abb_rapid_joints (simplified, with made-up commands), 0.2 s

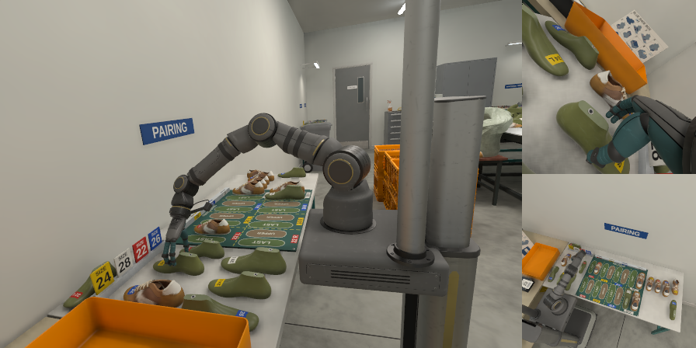R joints 20 60 30 73 15 51 -99, 550 101 49, 0 0 -100, 6 100 0, 58, tips 12 4 105, 18 75 106, 3 75 106. Torso joints 587. Base. Camera 86 724 464, 27 -93 -24, -96 -26 -9
MoveAbsJ [19.5,60.2,29.9,73.3,14.9,51.3,-99.4], v10, fine, tool0;
g_MoveTo 58.0;
Set_thumb [12.3,4.0,104.8];
Set_index [17.8,74.5,105.6];
Set_middle [3.3,74.7,105.7];
Set_torso [586.6];
Set_base [0.0,0.0,0.0];

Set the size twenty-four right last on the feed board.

MoveAbsJ [19.2,63.6,29.5,72.2,14.6,49.5,-100.8], v100, fine, tool0;
g_MoveTo 58.3;
Set_thumb [12.3,4.3,104.8];
Set_index [17.7,74.9,105.5];
Set_middle [3.3,74.0,105.7];
Set_base [0.0,0.1,0.0];
